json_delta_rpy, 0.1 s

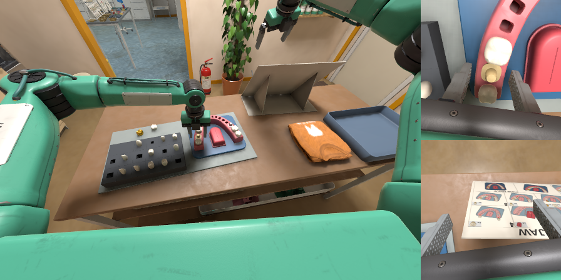R 821 -308 341, 42 -4 -91, 23 -96 15, 110. L 541 24 76, 0 -1 -100, -3 -100 1, 51. Base. Camera 132 -6 550, 62 -4 -78, -6 -100 0

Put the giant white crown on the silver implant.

{"left": {"position": {"x": 1.1, "y": 0.4, "z": 5.0}}}
